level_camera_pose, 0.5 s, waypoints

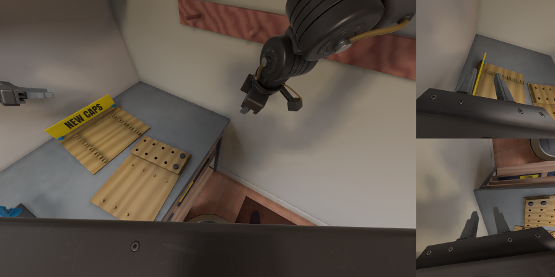R 131 309 354, -7 91 41, -45 34 -82, 33. L -652 375 484, 42 56 71, 87 -3 -49, 40. Base. Head 1 54. Camera 615, 2 81 58, 100 -2 0
R533577338493591541455534418033 L337594371542556571587497451040 B500500500 E500500

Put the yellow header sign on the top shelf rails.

L334597372546559567583500444040
